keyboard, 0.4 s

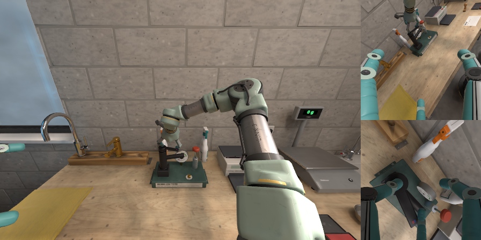R -58 363 603, -8 83 56, 92 -15 36, 78, tips 0 -47 146, 41 24 147, -40 25 147. L -324 200 156, 47 53 70, 84 -4 -54, 142, tips 0 82 147, 71 -41 147, -71 -41 147. Camera 625, 0 35 94, 100 0 0

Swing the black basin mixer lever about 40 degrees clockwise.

R> d1 s11 e14 z2 thumb 0 -1 0 middle -2 -1 0
